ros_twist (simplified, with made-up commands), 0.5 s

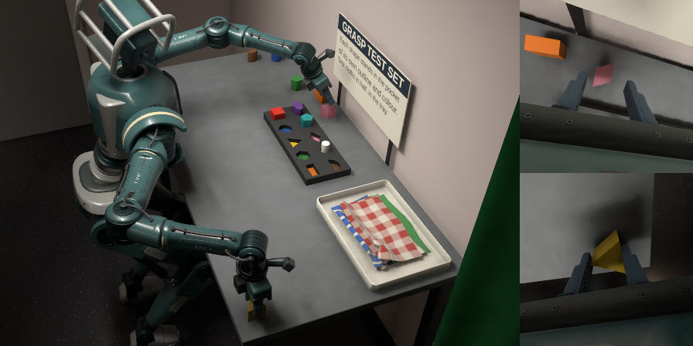R 170 -666 38, 0 1 -100, 7 -100 -1, 41. L 678 35 91, 46 2 -89, 7 -100 1, 54. Base. Camera -117 -1516 1247, 25 71 -66, 94 -33 0

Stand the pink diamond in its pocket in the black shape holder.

right_twist: {linear: {x: 0.000, y: 0.000, z: 0.000}, angular: {x: 0.00, y: 0.00, z: 0.00}}
right_gripper: {position: 0.031}
left_twist: {linear: {x: 0.020, y: 0.005, z: -0.080}, angular: {x: 0.01, y: -0.01, z: 0.00}}
left_gripper: {position: 0.048}
cmd_vel: {linear: {x: 0.000, y: 0.000}, angular: {z: 0.000}}
